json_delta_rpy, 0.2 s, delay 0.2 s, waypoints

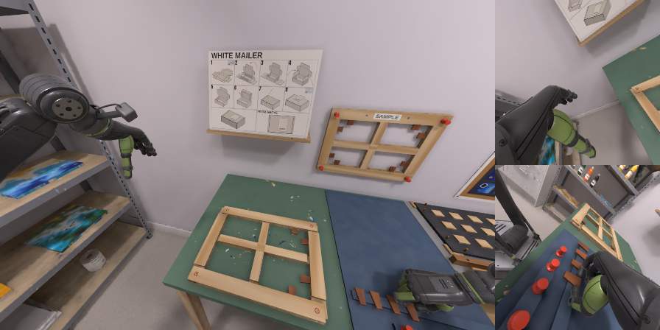R 304 -430 15, 3 11 -99, 21 97 11, 9, tips 18 29 107, 18 63 108, 6 44 68, -10 40 60, -21 40 55. L 502 329 337, 1 0 -100, -100 0 -1, 96, tips 15 12 123, 21 -106 124, 4 -106 125, -13 -107 122, -28 -104 102. Base. Camera 110 3 589, 84 4 -54, 5 -100 0

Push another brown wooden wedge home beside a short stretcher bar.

{"right": {"position": {"x": -0.1, "y": -0.6, "z": 14.8}, "grip": 0.00, "thumb": {"thumb_x": 0.6, "thumb_y": 7.8, "thumb_z": -3.5}, "index": {"index_x": 1.3, "index_y": -8.7, "index_z": -4.2}, "middle": {"middle_x": 0.0, "middle_y": 1.0, "middle_z": -4.9}, "ring": {"ring_x": 0.0, "ring_y": 1.0, "ring_z": -3.0}, "little": {"little_x": -0.2, "little_y": 1.4, "little_z": -3.3}}, "left": {"position": {"x": 0.1, "y": 0.5, "z": -0.2}, "rotation": {"roll": -0.1, "pitch": 0.7, "yaw": 0.2}}, "base": {"forward": 0.0, "left": -0.2, "turn_left": 0.0}}
